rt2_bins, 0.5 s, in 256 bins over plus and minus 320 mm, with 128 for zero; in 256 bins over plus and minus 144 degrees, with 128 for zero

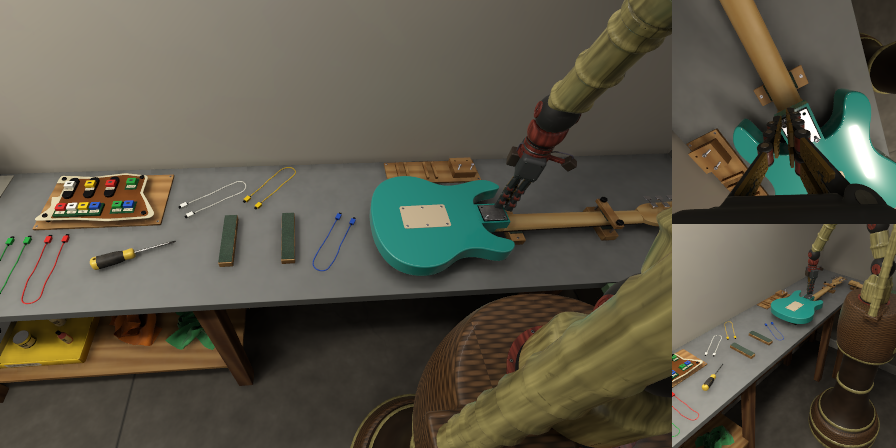R 539 -158 105, 0 0 -100, -91 41 0, 7. Base. Camera -89 362 832, 62 -7 -78, -7 -100 3

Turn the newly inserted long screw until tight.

0 127 131 128 128 128 71 255 128 128 128
